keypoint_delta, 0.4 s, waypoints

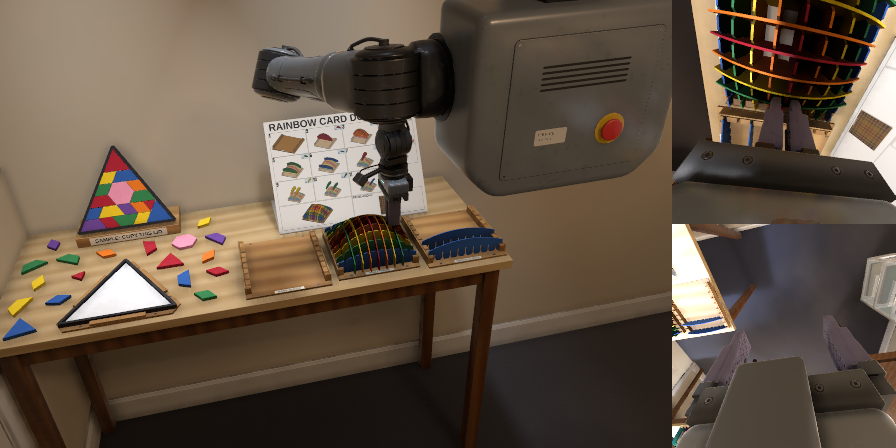R 630 429 1427, 0 100 0, 97 0 23, 94. L 110 759 1235, 0 100 0, -22 0 98, 10. Base. Camera 840, -2 53 85, 100 4 0

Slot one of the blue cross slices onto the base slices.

R500500500 L510476500501501499501501499 B500500500
